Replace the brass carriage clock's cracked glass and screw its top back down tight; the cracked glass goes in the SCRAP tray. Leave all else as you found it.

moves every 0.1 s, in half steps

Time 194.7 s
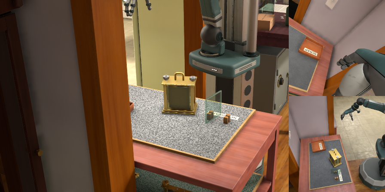C526 R489633751500600500426500433096t515488623i521606624m504606625e570609830

hold
B505500505
B518500518
B534501535
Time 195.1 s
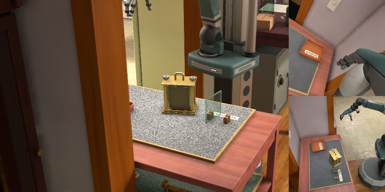C526 R489632745500600499428500430096t515488623i521606624m504606625e568609828

R496504493 B545502546
B548502548
B542502541
B528501528
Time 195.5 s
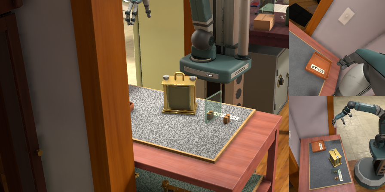C526 R490633718501600500438500421096t515488623i521606624m504606625e558609811

B512500512
R501496507
hold
R500500500
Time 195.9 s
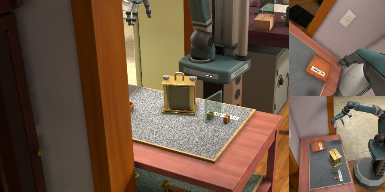C526 R491632717500600500439500421096t515488623i521606624m504606625e556609808

hold
hold
hold
Rm500498500
Ri498500500m500481499
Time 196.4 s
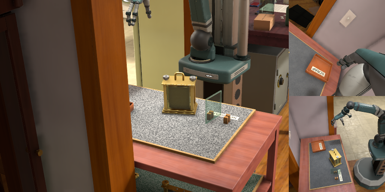C526 R491633717500600500439500421096t515488623i521606624m504604625e556609808

Ri496500500m500456485
Ri495500500m501446462
Rm502461457
Ri498500500m502484470
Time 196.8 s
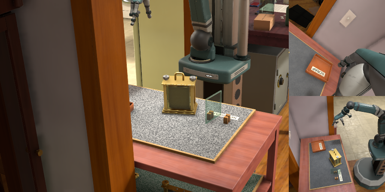C526 R491633717500600500439500421072t515488623i516604624m505545585e556609808

Rm501496488
Rm500499493
Rt500501500i500499500
R506506492500498500500t500512501i500489501
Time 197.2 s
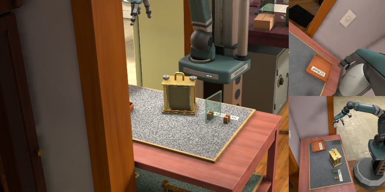C526 R491633716500600500439500421069t515489623i516604624m506544575e556609808

R516514476497496500500t500513501i500487501
R532526454494494500500t500514501i500485501
R546538437493490498500t500513500i500486500
R555546423492488499500t500513500i500487500
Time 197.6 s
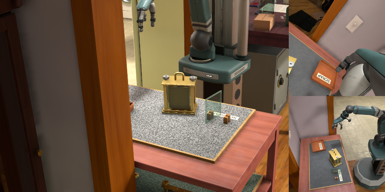C526 R498639706501600496444497417041t515507624i516584625m506544575e556610807

R560550417490488498500t500513500i500488500
R562554415489490496500t500511500i500495500
R563558414489490496500t500508500i500495500
R560556419490490495500t500502500i500496500
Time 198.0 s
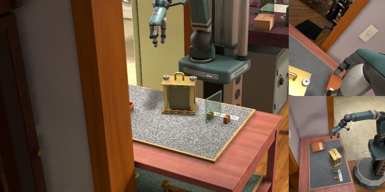C526 R510651688503599489450492414024t515520624i516575625m506543574e556611801

R555556426492492497500t500498500i500499500
R544550441492494497500t501513497i501486497m500500498
R530542461t500501500i500499500m501500500
R516526481497498500500t501514497i501486497m500500499
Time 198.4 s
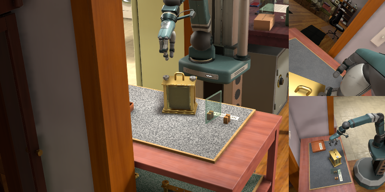C526 R518661677506599486453490412016t516525624i516568625m506543574e555612795

R508510493t499496501i499505501m500500501
Ri499506501
hold
Ri499502500
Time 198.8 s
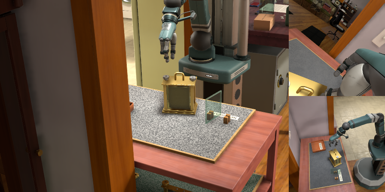C526 R518661676506599485454489412020t515523624i515572625m506543574e555612794

R500504500496506495500
R497508503492514491500
R493512504487524482500
R490518506482534473500
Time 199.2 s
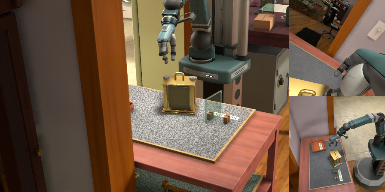C526 R518663676513596477441489420020t515522624i515571625m506543574e556612796

R488524508478540469500
R488528508476542466500
R487530509474542464500
R488530510473542463500
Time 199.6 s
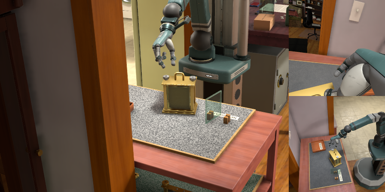C526 R516668677525587457420493440020t515522624i515571625m506543574e557611800

R489530509473540463500
R491530508474536464500
R491526505480528470500
R493520504485520479500
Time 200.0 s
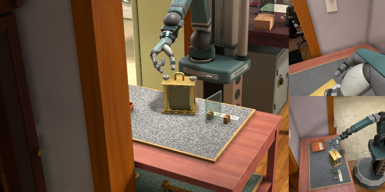C526 R515674677531568433407508465020t515522624i515571625m506543574e557610802

R495514504491512487500
R497506503
hold
R498500501500500500500
hold
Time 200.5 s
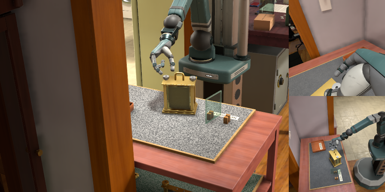C526 R514675678531565430406511468020t515522624i515571625m506543574e557610802

R498510501
R496524501
R494532500
R497532500
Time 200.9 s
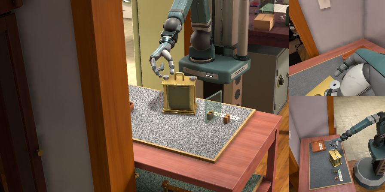C526 R513679678531565430406511468020t515522624i515571625m506543574e556611801

R498524501500500500500
hold
hold
Rt500502500
Rt500506500i500496500
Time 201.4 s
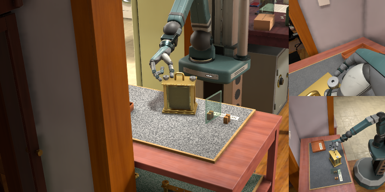C526 R513683678531565430406510468020t515522624i515571625m506543574e556611799

R501498502
Rt500505500i500496500
Rt500504500i500496500
Rt500504500i500496500
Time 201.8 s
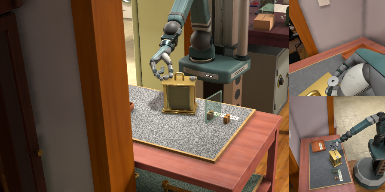C526 R513682678531565430406510468012t515528625i515567625m506543574e556611800

Rt500499500i500496500
Ri500496500
Rt500505499i500497500
Rt501512497i501492497m500500498
Rt501517495i502487495m500500497
Rt502517495i503486495m500500497
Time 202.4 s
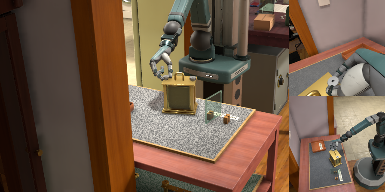C526 R513682678531565430406510468009t515529624i515563625m506544572e556611800

Rm500500497
R499498498503498500500i502486496m500500497
R500498497505496503500m500500497
R500496494519488507500i501487496m500500497
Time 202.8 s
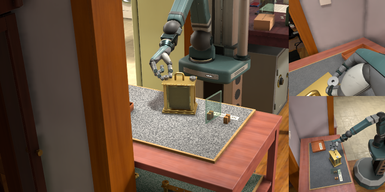C526 R513682678531567432406510468009t515529624i516562625m506544569e556611800

R501494492537474516500
R502494487553456528500m500500497
R503494485561434537500
R504496483558418545500m500500497
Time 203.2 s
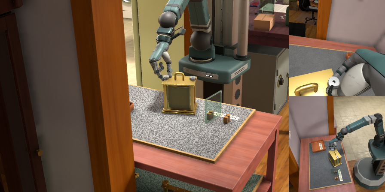C526 R513682678531590470418509443009t515529624i515562625m506544565e553614792

R507496486549408548500
R509498489536404551500
R512500492526404552500i502488496m500501499
R513500497516404555500
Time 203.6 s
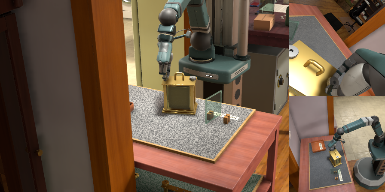C526 R514682677494599511477510403009t516529625i515562625m506544563e551618783

R513502500507406557500
R513504502499420554500
R510504505495438546500
R505504503495462531500
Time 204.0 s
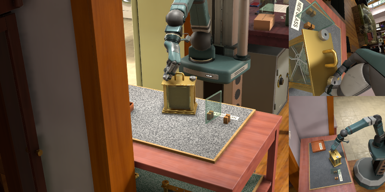C526 R515682677455589497526510404009t517529624i515562625m506545563e554615787

R503502500498484513500t498517495
R502500499500496503500
hold
Rt499516495
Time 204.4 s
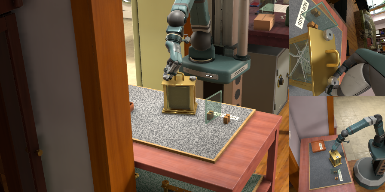C526 R515682677453588495530510405010t516528625i515562624m506545563e555614789

Rt500508498i501494498
Rt501500500i500501500
Rt500498500i500503500
Rt500496500i500504500
Rt499495499i500506500m500499503
Ri500507501m500499507
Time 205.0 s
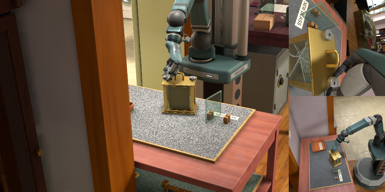C526 R515682677453588495530510405017t516524624i515567624m506544565e554614789

Rt499498500i500507501m500498507
Rt499500500i500506501m500500506
R497492500497504497500m500500505
R496476498495512494500i500504501
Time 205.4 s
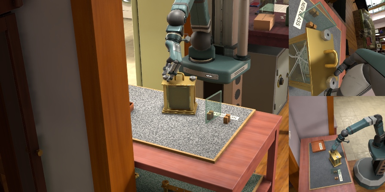C526 R515680677454589495528509404020t515523624i515573625m506543573e555614789

R493470495487522485500i500499500
R491478489480534477500i500497500
R487488482474544467500
R485492479469552461500i500498500
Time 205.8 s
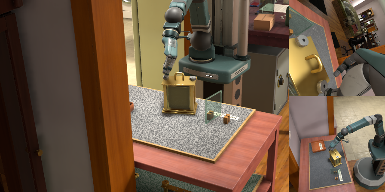C526 R513676674470595491500491400019t515523624i515571626m507543574e554614790

R483494480468552459500
R484494485467546462500
R488502489475534471500
R493510495486520483500
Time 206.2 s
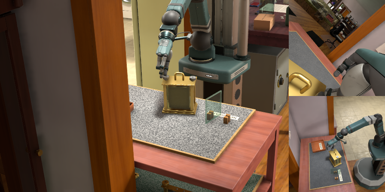C526 R511676670490597477467475409019t515523624i516571626m507543574e553614791

R497510500493508492500
R498506501
hold
R499506498
hold
R502504499t501500501
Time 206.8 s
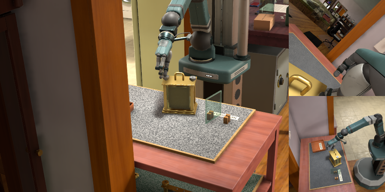C526 R511677670491597476464474410018t515524624i516571626m507543574e553614791

R505504496501498502500
R510502497501496502500
R514504501t502499501
R514504507
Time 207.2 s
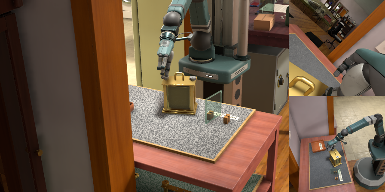C526 R513677670491597476466474410016t515526624i516571626m507543574e554614791

R510502512
R505502515
R499502517t501495500
R493502514500502500500t500494500
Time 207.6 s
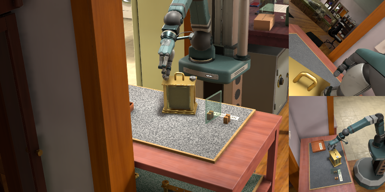C526 R514677673491597476466474410016t517526624i516571626m507543574e555613794

R489502512t499494500
R485502510500502500500t499494501
R481500506500502500500t498495501
R482502500500502500500
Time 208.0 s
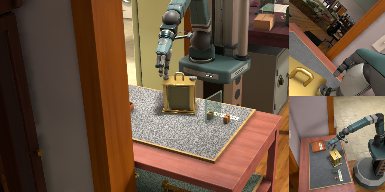C526 R511676675491597476464474411020t517522625i516571626m507543574e555612795

R483502493t497497500
R487504490501500502500t496498500
R488504486t496500499
R494504484
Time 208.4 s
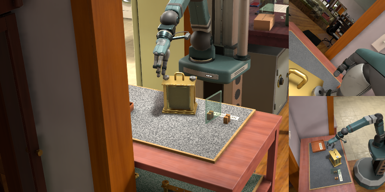C526 R509676673490597476463475411022t516519625i516571626m507543574e553613792

R498504483t497502499
R505504485498498501500t499503500
R511504485498496501500t500504500
R515504490
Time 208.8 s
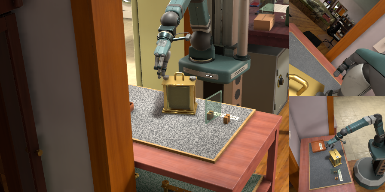C526 R509676670490597476464474410021t512521624i516571626m507543574e553614790

R516504494500496500500t503503500
R517504501
R515504505500498500500t504502500
R513502510t505500501
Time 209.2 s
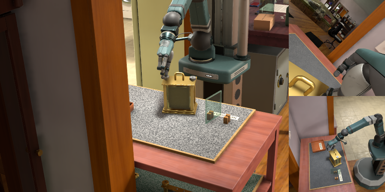C526 R513677671491597476466474409015t513526624i516571626m507543574e554614791

R509502511
R505500515t503497501
R499500514
R493500514500502500500t501495501
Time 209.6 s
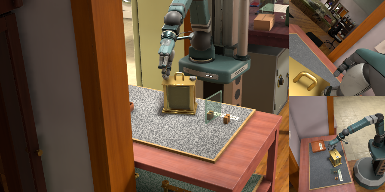C526 R514677673491597476466474410015t517526624i516571626m507543574e555613794

R489500512t500495501
R487500509500502500500t498495500
R483502504500504500500t497495500
R482502500
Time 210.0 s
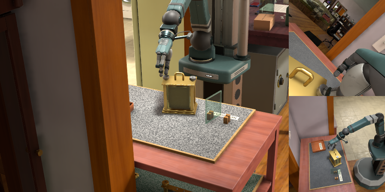C526 R511676675491597476464474410019t518523624i516571626m507543574e555612795

R482502494t497497500
R487502490t496498500
R491502487500500500500
R494502484t496500500
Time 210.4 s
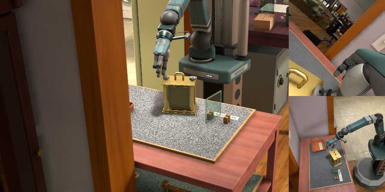C526 R508676673490597476463474411021t515520624i516571626m507543574e553613793

R500502482t497501500
R507504486500498500500
R511504488498496501500t500502500
R513504494t502503500
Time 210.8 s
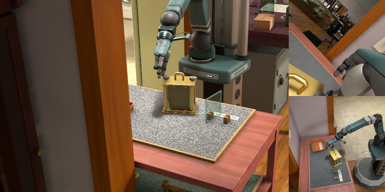C526 R509676671490597476464474410021t511521624i516571626m507543574e553614791

R510502499
R507502502t504502500
Rt504500501
R502500499500500500500t504500501
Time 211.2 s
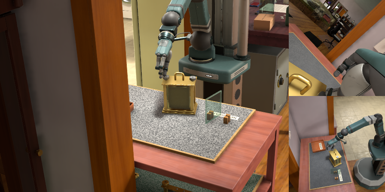C526 R511676671491597476465474410017t514525624i516571626m507543574e553614791

hold
Rt504499500i500499500
R500500503498506494500
R500496506491516484500
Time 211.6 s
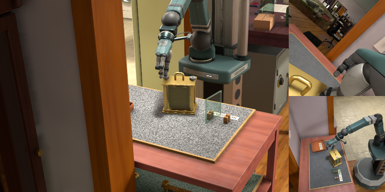C526 R511676671492597476464474411017t516524625i516570626m507543574e554614791

R499496511487528469500
R499500517481540456500t499500500
R499504520476548447500t498500500
R501506523473550444500
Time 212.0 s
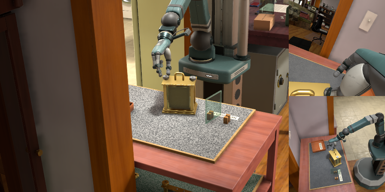C526 R512676673512592462434478428018t516524625i516570626m507543574e554612795

R501508523474550443500
R501510523473550441500
R501510520476544447500
R503510519478536456500
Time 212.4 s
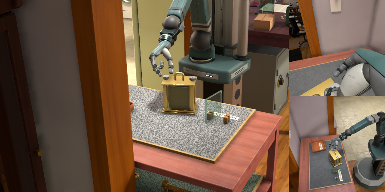C526 R513677677529570435408503462018t516524625i516570626m507543574e556611800

R502518511485524471500
R500524506
R498522501
hold
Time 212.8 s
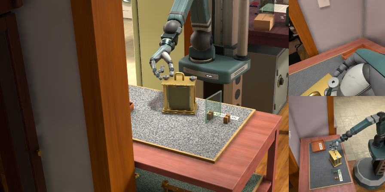C526 R513681678530564430406510469018t516524625i516570626m507543574e556611800

R500502500
hold
Rt500502500i500498500
Rt500505500i500494500
Rt500505500
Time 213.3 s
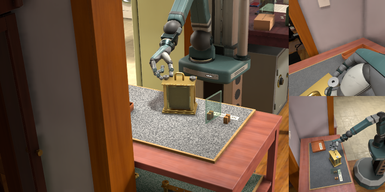C526 R513681678530565430406510468013t516527625i516566626m507543574e556611800

R500500500503498500500t500505500i500494500
R500500500507496502500t500505500
R500498497521488509500t499504499i500495499
R499494493538474517500t500510497i501488496m500501498
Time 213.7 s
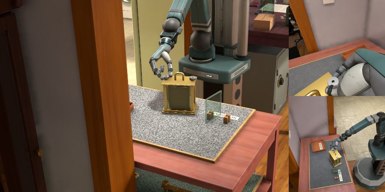C526 R513681678532573440408510463010t516529625i515564626m507543574e556611799

R500494487553456528500t501517494i503481493m500500497
R503494485561436537500t501518494m500500497
R504494486556420544500t501519494i503482494m500500497
R508496488548410546500m500500497
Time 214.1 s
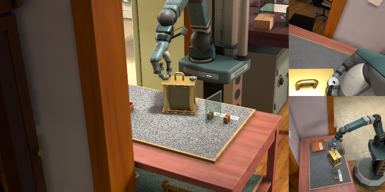C526 R513681677527595485428509432008t515529624i516562625m507543570e552615789

R511498491535406549500m500500497
R510498494526402552500m500500497
R513500500516404555500
R513502502507406557500m500500497
